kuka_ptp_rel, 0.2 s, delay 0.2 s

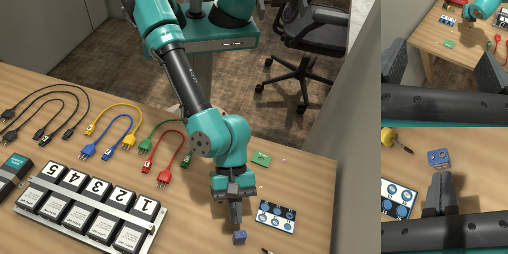R joints -7 68 54 122 -23 49, 893 -61 46, 70 -1 -71, -3 -100 -2, 0. L joints -29 10 143 36 -47 136, 476 140 301, 94 -14 -30, -18 -98 -10, 94. Camera 1143 -202 686, -63 10 -77, 15 99 0

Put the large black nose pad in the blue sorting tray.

R: PTP_REL {A1 -3.81, A2 4.25, A3 -5.80, A4 -3.81, A5 -10.31, A6 10.73}
R: GRIP(1.4)
